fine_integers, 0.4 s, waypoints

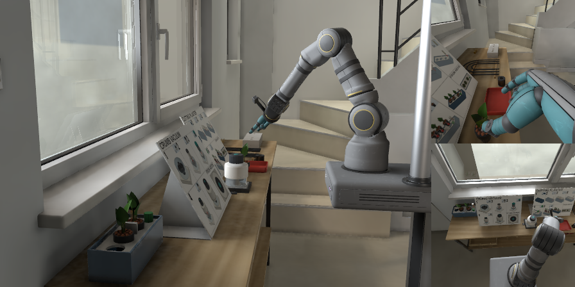R 433 -366 201, 66 -26 -71, -37 -93 0, 38, tips 13 4 104, 13 74 105, 5 36 62. Base. Camera 303 1500 487, 15 -97 -18, -99 -15 0
43309,-36560,20121,27262,-5302,11299,3843,1275,420,10435,1272,7410,10543,529,3636,6189,0,0,0

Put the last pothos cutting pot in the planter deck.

43297,-36496,20153,27247,-5292,11299,3843,1271,429,10436,1275,7425,10543,530,3638,6200,-363,-2048,5
